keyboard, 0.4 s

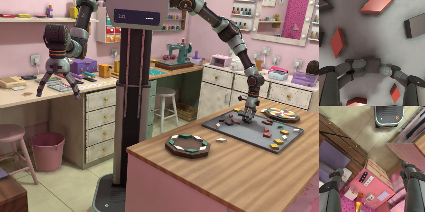R -364 387 1149, 0 100 0, 100 0 5, 126, tips 0 -75 146, 12 74 147, -12 74 147. L 556 613 1611, 1 100 0, 65 0 76, 27, tips 0 24 130, 12 -20 131, -12 -20 131. Base. Camera 629, 3 33 94, 100 -8 0

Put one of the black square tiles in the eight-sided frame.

L> a11 r38 s13 q3 x15
